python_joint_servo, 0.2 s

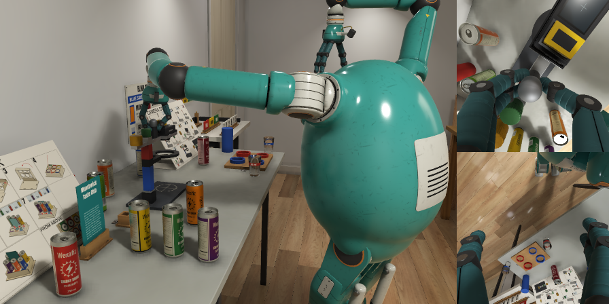R joints 7 146 44 115 -26 89 141, 243 -183 462, 0 0 -100, 0 100 0, 126, tips 0 -75 146, 12 74 147, -12 74 147. L joints 86 66 -61 73 -92 91 -90, 583 350 265, 17 1 -99, -43 -90 -8, 12, tips 0 15 143, 12 -12 145, -12 -15 146. Torso joints 482. Base. Camera -602 1010 523, 74 -62 -25, -64 -77 0
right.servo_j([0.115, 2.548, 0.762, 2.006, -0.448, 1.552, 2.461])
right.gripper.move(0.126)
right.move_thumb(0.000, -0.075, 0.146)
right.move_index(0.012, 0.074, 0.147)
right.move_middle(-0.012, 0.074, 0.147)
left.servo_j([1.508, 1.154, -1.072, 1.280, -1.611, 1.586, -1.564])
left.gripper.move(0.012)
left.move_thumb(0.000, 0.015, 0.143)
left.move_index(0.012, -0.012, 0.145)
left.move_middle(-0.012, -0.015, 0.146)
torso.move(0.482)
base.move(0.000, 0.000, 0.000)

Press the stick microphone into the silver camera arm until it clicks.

right.servo_j([0.113, 2.550, 0.762, 2.006, -0.448, 1.550, 2.460])
left.servo_j([1.507, 1.155, -1.072, 1.280, -1.609, 1.589, -1.566])
left.gripper.move(0.000)
left.move_thumb(0.000, -0.019, 0.122)
left.move_index(0.012, 0.015, 0.131)
left.move_middle(-0.012, 0.017, 0.130)
